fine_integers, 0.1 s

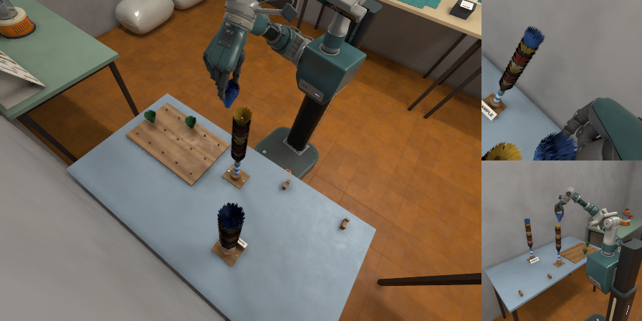R 604 9 493, 1 0 -100, 95 33 1, 33, tips 15 12 125, 14 77 125, 6 45 63, -10 43 56, -22 41 51. Base. Camera 904 331 898, -38 -32 -87, -72 69 6
60400,944,49254,18191,25513,8,3346,1511,1245,12463,1410,7663,12537,624,4519,6260,-1010,4321,5573,-2185,4148,5069,0,0,0

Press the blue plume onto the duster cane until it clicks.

58744,3852,48978,17134,26252,4,1846,1513,3645,11965,1804,5263,11938,626,4521,6251,-1040,4262,5597,-2145,4148,5068,-14,7,0
